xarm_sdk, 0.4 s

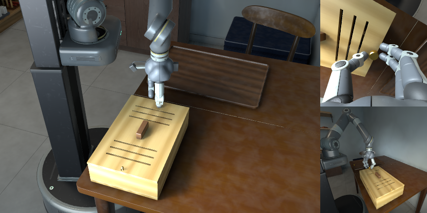R 335 -201 119, 0 1 -100, -3 100 1, 32, tips 0 -28 176, 30 25 178, 0 27 179, -30 116 164. Base. Camera 357 -1231 936, -1 77 -64, 100 2 1
arm.set_servo_cartesian([334.5, -201.4, 119.1, 179.2, 0.1, -178.0])
arm.set_gripper_position(177)
arm.move_thumb(0.0, -28.1, 176.1)
arm.move_index(30.3, 24.8, 177.6)
arm.move_middle(0.0, 26.8, 178.6)
arm.move_ring(-30.3, 115.8, 164.4)
base.move(0.0, 0.0, 0.0)

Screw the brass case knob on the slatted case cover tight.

arm.set_servo_cartesian([334.3, -201.1, 119.1, 179.2, 0.1, -178.0])
arm.set_gripper_position(215)
arm.move_thumb(0.0, -32.6, 176.1)
arm.move_index(30.3, 29.3, 177.6)
arm.move_middle(0.0, 30.1, 178.5)
arm.move_ring(-30.3, 124.1, 157.3)
base.move(-0.1, 0.0, 0.0)
